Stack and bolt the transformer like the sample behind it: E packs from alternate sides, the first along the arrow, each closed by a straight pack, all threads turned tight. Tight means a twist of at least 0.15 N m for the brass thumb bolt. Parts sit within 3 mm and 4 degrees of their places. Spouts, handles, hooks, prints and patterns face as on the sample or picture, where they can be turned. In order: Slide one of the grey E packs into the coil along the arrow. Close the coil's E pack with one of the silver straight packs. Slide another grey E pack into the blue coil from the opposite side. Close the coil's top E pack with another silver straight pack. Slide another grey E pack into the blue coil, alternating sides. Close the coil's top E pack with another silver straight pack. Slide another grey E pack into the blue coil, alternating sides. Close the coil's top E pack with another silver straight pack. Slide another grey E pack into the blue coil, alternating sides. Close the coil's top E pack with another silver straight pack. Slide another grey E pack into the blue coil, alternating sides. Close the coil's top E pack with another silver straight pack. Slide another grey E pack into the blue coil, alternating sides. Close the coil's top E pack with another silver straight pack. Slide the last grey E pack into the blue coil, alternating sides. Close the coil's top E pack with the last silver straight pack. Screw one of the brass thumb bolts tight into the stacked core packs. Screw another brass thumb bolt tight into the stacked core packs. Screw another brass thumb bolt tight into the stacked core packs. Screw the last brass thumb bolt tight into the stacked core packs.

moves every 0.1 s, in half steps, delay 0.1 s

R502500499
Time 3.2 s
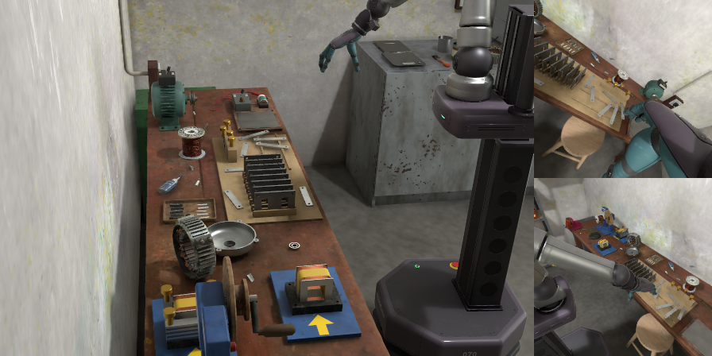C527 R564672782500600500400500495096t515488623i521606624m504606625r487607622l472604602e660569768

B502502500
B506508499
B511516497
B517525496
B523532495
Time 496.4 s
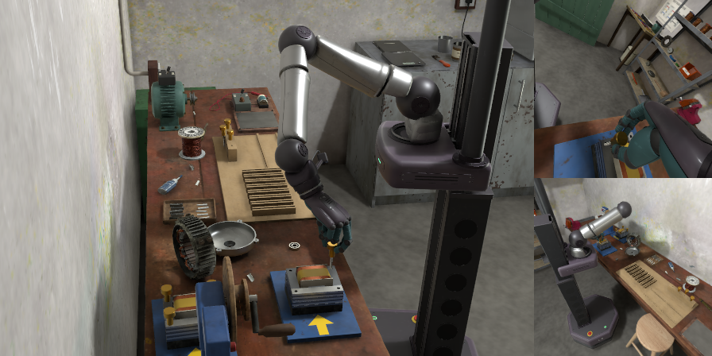C527 R542713574500600500584500445018t515529625i524561625m507563625r490542558l478542552e522617663

hold
R503496501
R503494501
R503494503
Rt501506498i500497499
Rl501499501
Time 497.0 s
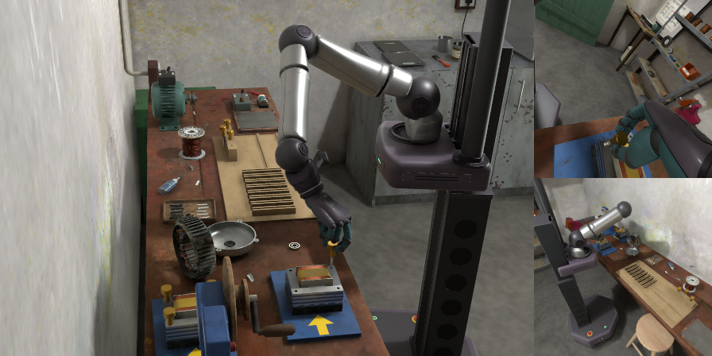C527 R543712574500600500584500445018t515529625i524561625m507563625r490542558l478542552e522617663

Rr500500501
Rt501507498i499497499
hold
Rr500500499
Rl500501499
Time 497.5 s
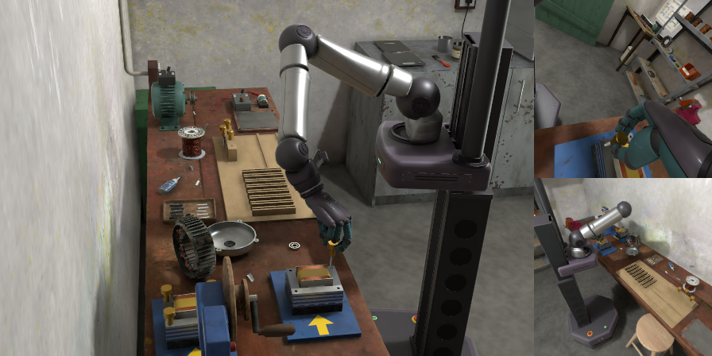C527 R543712574500600500584500445018t515529624i524562625m507563625r490542559l479541553e522617663

R501502502
R501506502m499496499
R503510501
R503510503
R503510503
R502510504
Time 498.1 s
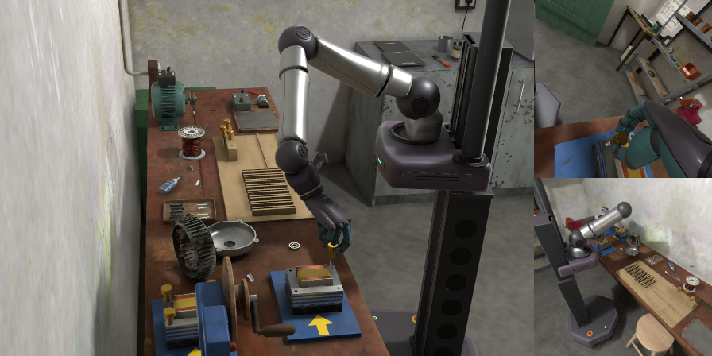C527 R543714574500600500584500445018t516529624i524562625m506562626r490542558l478542552e521618663

R501510502
R501510502
R503512501
R503512501
R503512501
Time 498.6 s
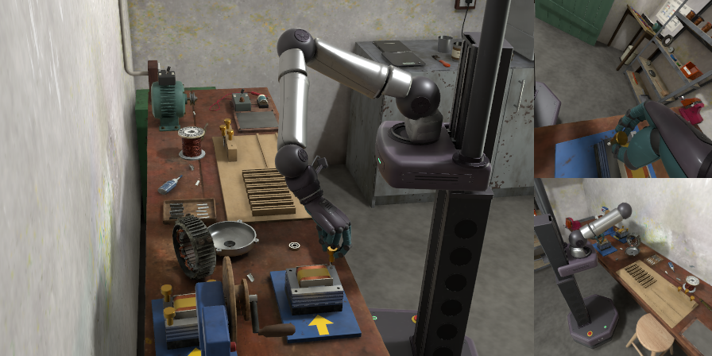C527 R543716574500600500584500445018t516529624i524562625m506562626r490542558l478542552e521619662

R501510502
R501510502
R503510501
R503510501
R503510501
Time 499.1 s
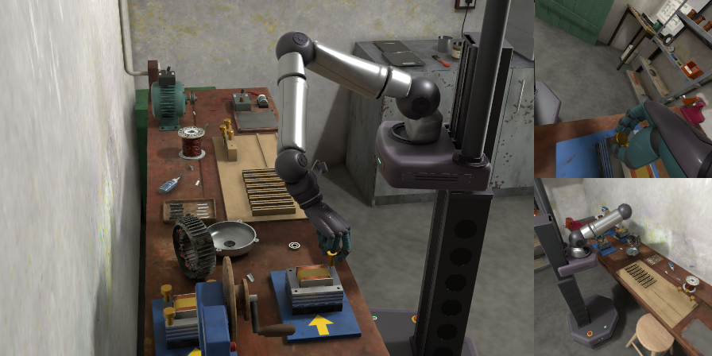C527 R543719574500600500584500445018t516529624i524562625m506562626r490542558l478542552e520621661

hold
hold
hold
R503496501t500504499i500499499m500499499
R503490497t500501500i500501500m500500501
R500490480t500498500i500502500m500502500
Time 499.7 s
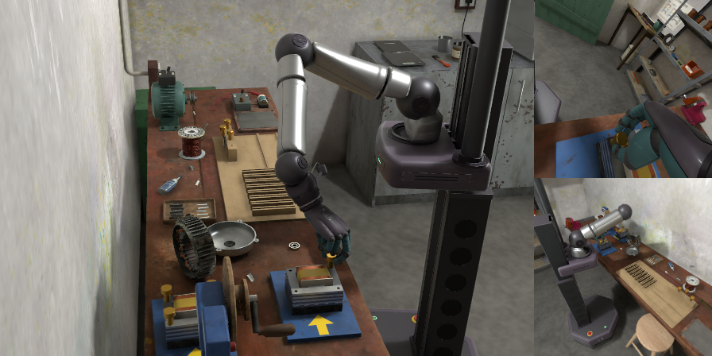C527 R543721574500600500584500445019t515528624i524561625m506562625r490542558l478542552e520622661

R499492465t500496500i500504500m500504500
R511496457t499494499i500509500m500509499r500500502l500499502
R525498462t499495500r500500503l500498504
R519498489t499496500r500500504l500500503
R506498517m501502500r500501503l500500503
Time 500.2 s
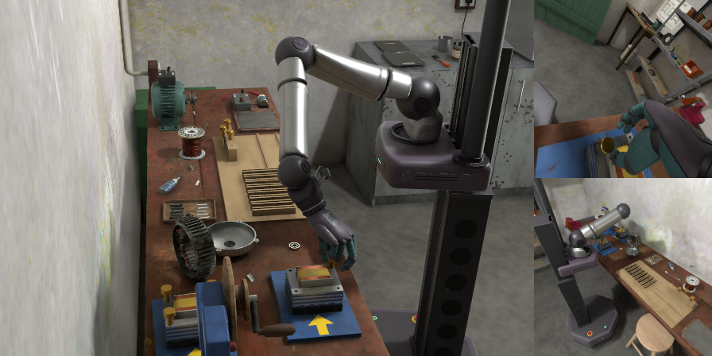C527 R545720567500600500584500445036t515520624i524570625m506571625r490542560l478540555e519622655

R498498534r500498504l500500502
R500500538t502500500r500498504
R512500532t504501500l500500502
R522500525l501500501
R530498513t504503500l501500501
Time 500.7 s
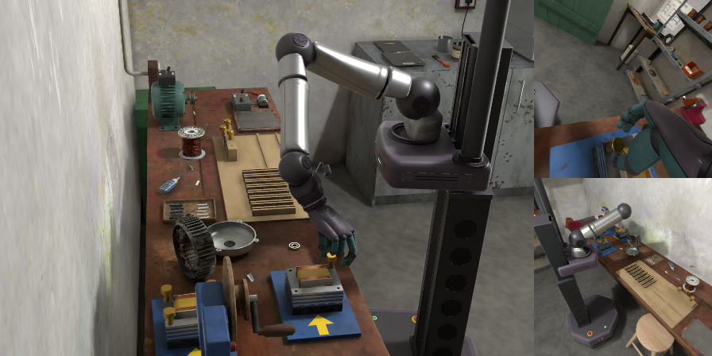C527 R545720573500600499584500445040t513517624i524571625m507572625r490540565l478540558e520621659

R533498500t504505499
R529500487t502506499l500499501
R520500476t500507499
R506500471t498507500
R493498470t495506500
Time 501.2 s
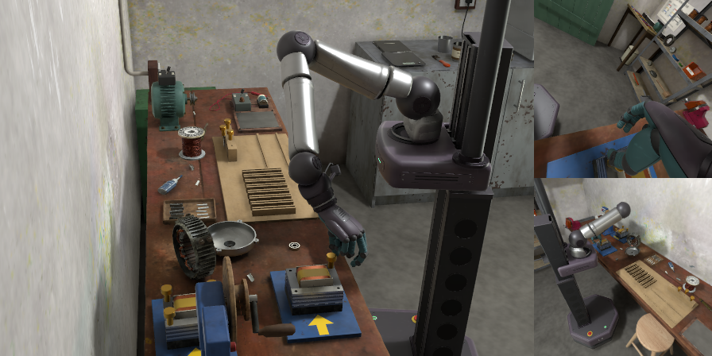C527 R551720571500600500584500445036t521520624i524571625m507572625r490540566l478539559e520620658

R478498477t492503500
R470500487t490498500
R466500502t492493501
R470500516t494489502
R482500528t498487502
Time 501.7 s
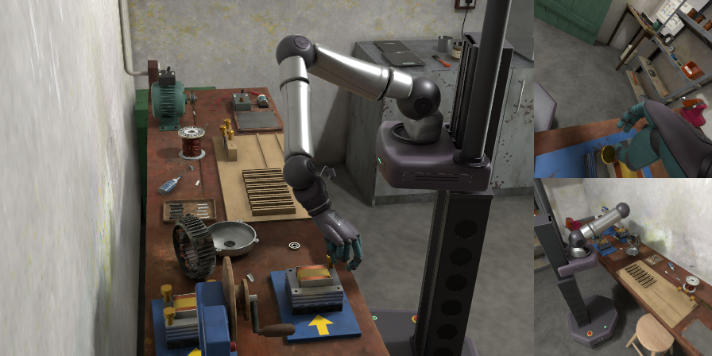C527 R546720568500600500584500445026t512530623i524571625m507572625r490540566l478539559e520621655

R495500533t501488502
R512500530t504491501
R522500525t506496501
R530500513t505499500
R530500499t505502500
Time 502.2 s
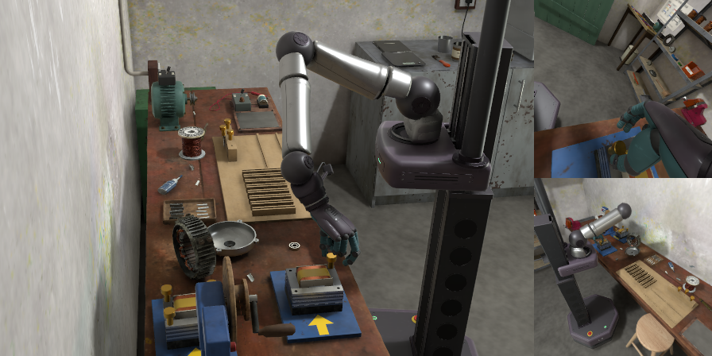C527 R547720573500600500584500445042t512514625i524571625m507572625r490540566l478539559e520621660

R526500486t503504499
R520500476t502507499
R506498471t499509499
R492498468t496509499
R478498475t492507500
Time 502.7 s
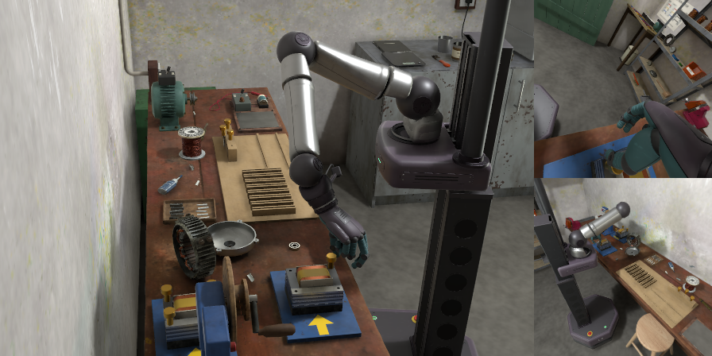C527 R551720570500600500584500445037t524519624i524571625m507572625r490540566l478539559e520620656

R467498486
R464500503t488496501
R469502519t491491501
R480502529t495487502
R496500535t500487502
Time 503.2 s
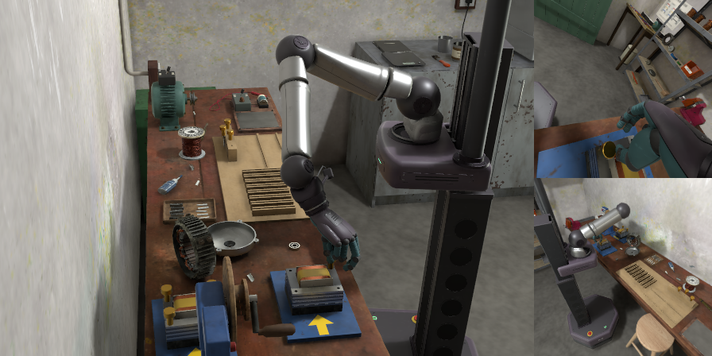C527 R545720569500600500584500445028t509528623i524571625m507572625r490540566l478539559e520622655

R512500532t503490501
R522500525t506494501
R529500511t506498500
R530498497t506502500
R526498484t504504500
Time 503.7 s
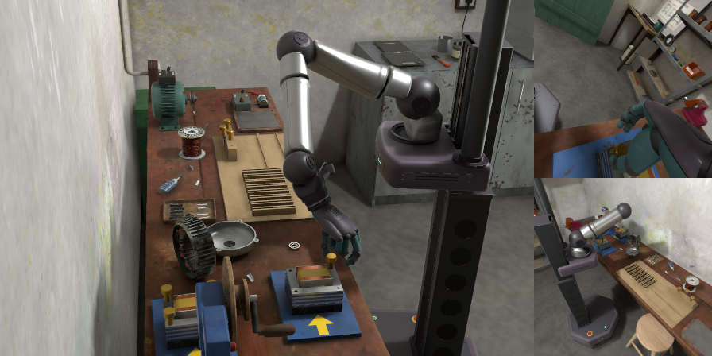C527 R548720574500600500584500445044t513513625i524571625m507572625r490540566l478539559e520620660

R520498476t503507500
R506500471t500510500
R490500469t496511499
R476500476t492508499
R469500486t490505499
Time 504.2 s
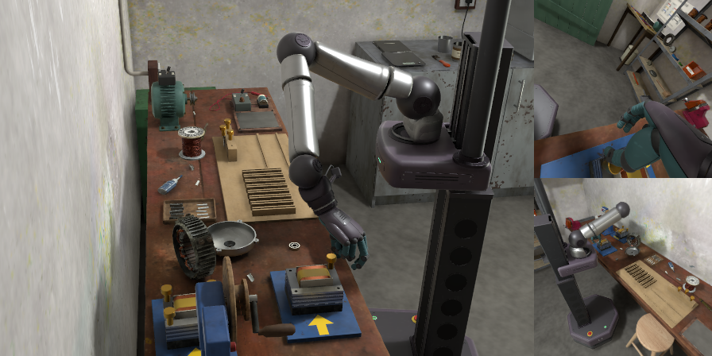C527 R551720569501600500583500445034t527523624i524571625m507572625r490540566l478539559e520620655

R465500501t488498500
R467500515t485491501
R474502525t484486502
R485502533t487480504
R486502531t489472505
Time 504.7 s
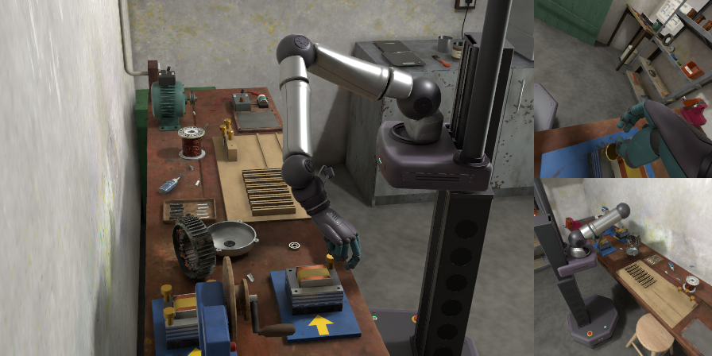C527 R547720570501600500584499445015t515542619i524571625m507572625r490540566l478539559e520622656

R484502527t497484506i500496500m500496500
R481504520t503492504
R480506514t507499502i500496500m500495500
R485506507t507503501i500496500m500495500
Rt505500501i500496500m500496500
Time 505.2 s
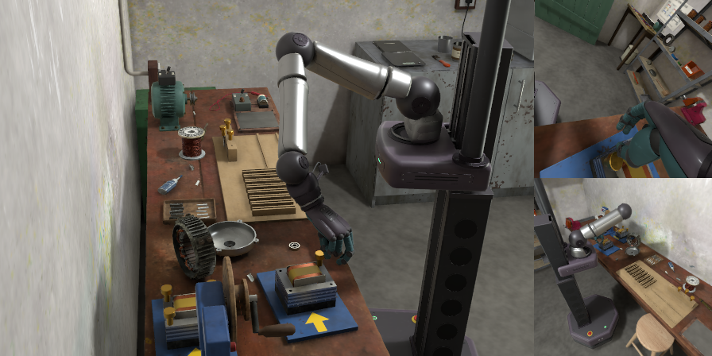C527 R543720574500600500584500445016t511536623i524567625m507567625r490540566l478539559e520621660

Rt503499501i500496500m500495500
Rt501499501i500496500m500495500
Ri500496500m500495500
Rt501499501i500496500m500495500
Rt501500501i500496500m500495500
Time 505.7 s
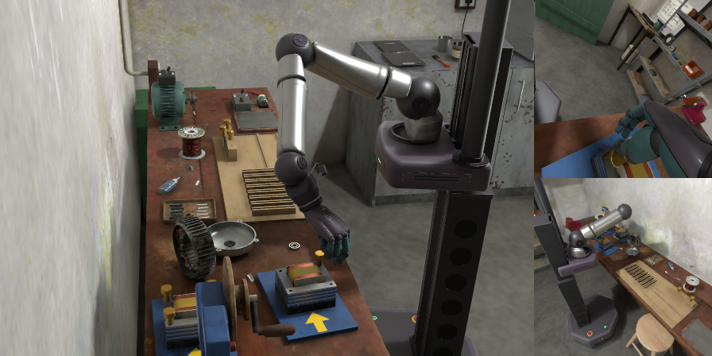C527 R542721574500600500584500445005t514540623i524560625m507559625r490540566l478539559e520622661

Ri500496500m500495500
Rt500501501i500496500m500495500
R503496501t500490501i500504500m500506500
R504490500t500489501
R506482499t500486500i500507500m500509500
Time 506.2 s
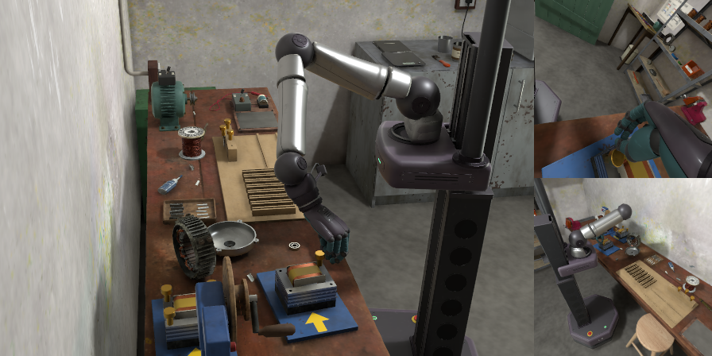C527 R542721574500600500584500445004t515539624i524558625m507557625r490540566l478539559e520622661

R503474501t500485501i500505500m500506500
R495470504t500483500i500507500m500507500
R483474510t500478500i500511500m500511500
R472482515t499485500
R466492518t499498500
